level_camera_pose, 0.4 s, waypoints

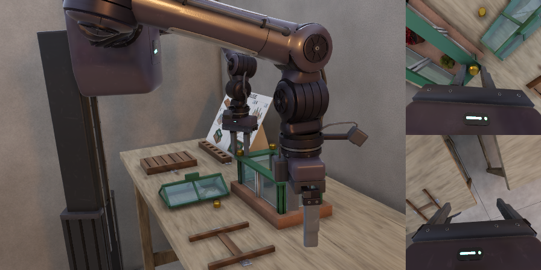R 145 319 578, 0 100 0, 0 0 -100, 110. L 102 399 1218, 0 100 0, -82 0 57, 34. Base. Camera 1391, -2 27 96, 100 7 0
R536580394500600500500500400110 L525600555500600500418500557034 B500500500

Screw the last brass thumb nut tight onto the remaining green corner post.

R536580394501600500500500400110 L525592553500600500410500543034
